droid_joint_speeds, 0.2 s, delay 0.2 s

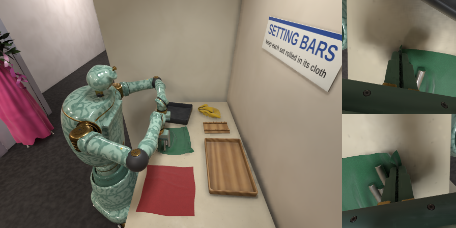R joints 103 29 -92 115 126 -107 31, 427 -82 33, -5 1 -100, -100 2 5, 2. L joints 101 35 -91 117 -124 109 137, 430 114 28, -6 0 -100, 100 0 -6, 2. Torso joints 226. Base. Camera 577 -816 786, -7 82 -57, 100 5 -5

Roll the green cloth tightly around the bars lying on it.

[0.02, -0.04, 0.01, -0.26, 0.25, -0.08, -0.17, 0.97, 0.04, -0.07, -0.01, -0.26, 0.17, 0.10, -0.23, 0.97, 0.000, 0.000, 0.000, 0.00]
